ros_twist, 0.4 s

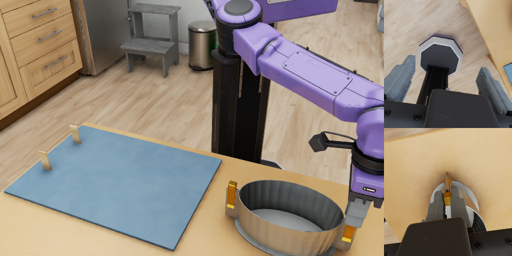R 670 -254 849, 0 1 -100, 68 -73 -1, 13. L 480 -13 1110, 0 0 -100, 0 -100 0, 94. Base. Camera 959 -703 1349, -75 34 -56, 42 91 -1

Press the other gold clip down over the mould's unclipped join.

right_twist: {linear: {x: -0.001, y: 0.000, z: 0.001}, angular: {x: 0.01, y: -0.01, z: 0.00}}
right_gripper: {position: 0.036}
left_twist: {linear: {x: 0.000, y: 0.000, z: 0.000}, angular: {x: 0.00, y: 0.00, z: 0.00}}
left_gripper: {position: 0.094}
cmd_vel: {linear: {x: 0.000, y: 0.000}, angular: {z: 0.000}}
